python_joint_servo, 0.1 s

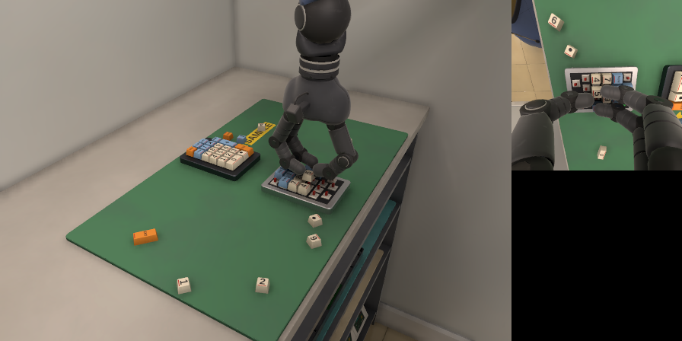R joints 104 33 -113 114 -71 4 146, 682 -129 49, -1 1 -100, 92 40 0, 4, tips 0 -16 159, 15 15 161, -15 7 158. Torso joints 696. Base. Camera 194 257 458, 73 -41 -55, -49 -87 -1
arm.servo_j([1.813, 0.576, -1.977, 1.989, -1.240, 0.078, 2.540])
arm.gripper.move(0.004)
arm.move_thumb(0.000, -0.016, 0.159)
arm.move_index(0.015, 0.015, 0.161)
arm.move_middle(-0.015, 0.007, 0.158)
torso.move(0.696)
base.move(0.000, 0.000, 0.000)

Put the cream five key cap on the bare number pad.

arm.servo_j([1.811, 0.576, -1.977, 1.989, -1.239, 0.076, 2.531])
arm.gripper.move(0.000)
arm.move_thumb(0.000, -0.011, 0.156)
arm.move_index(0.015, 0.007, 0.157)
arm.move_middle(-0.015, 0.008, 0.159)
